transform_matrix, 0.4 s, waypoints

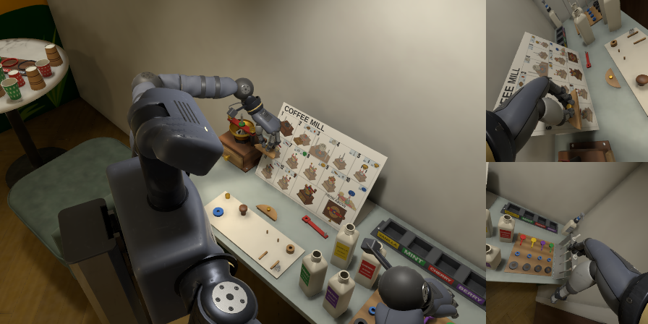R 440 -329 1140, 0 0 -100, 100 0 0, 96, tips 15 -12 123, 21 106 124, 4 106 125, -13 107 122, -28 104 102. L 480 411 973, 0 0 -100, -58 81 0, 5, tips 15 -36 124, 24 -54 126, 6 -57 125, -10 -42 56, -22 -42 51. Base. Camera -23 -544 1939, 28 66 -70, 91 -41 -1
right matrix: 0.000 1.000 -0.001 0.440 1.000 0.000 0.001 -0.329 0.001 -0.001 -1.000 1.140; gripper: 0.096; thumb: 0.015 -0.012 0.123; index: 0.021 0.106 0.124; middle: 0.004 0.106 0.125; ring: -0.013 0.107 0.122; little: -0.028 0.104 0.102
left matrix: -0.813 -0.582 -0.003 0.480 -0.582 0.813 -0.005 0.411 0.005 -0.002 -1.000 0.973; gripper: 0.005; thumb: 0.015 -0.036 0.124; index: 0.024 -0.054 0.126; middle: 0.006 -0.057 0.125; ring: -0.010 -0.042 0.056; little: -0.022 -0.042 0.051
base: 0.000 0.000 0.000

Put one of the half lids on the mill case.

right matrix: 0.000 1.000 -0.001 0.441 1.000 0.000 0.001 -0.329 0.001 -0.001 -1.000 1.140
left matrix: -0.813 -0.583 -0.006 0.491 -0.583 0.813 -0.003 0.556 0.007 0.001 -1.000 1.054; gripper: 0.000; thumb: 0.016 -0.046 0.121; index: 0.023 -0.049 0.124; middle: 0.006 -0.052 0.123; ring: -0.010 -0.041 0.057; little: -0.021 -0.041 0.051
